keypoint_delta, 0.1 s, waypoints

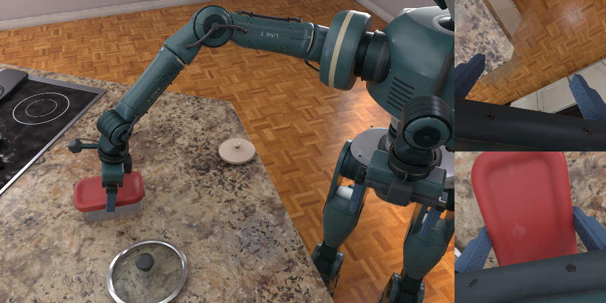R -306 753 701, -26 97 0, -22 -6 97, 97. L 276 570 463, 0 100 0, 89 0 -46, 110. Camera 821, -1 67 75, 100 2 0

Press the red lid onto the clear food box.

R498505507501495500507507477 L500500500
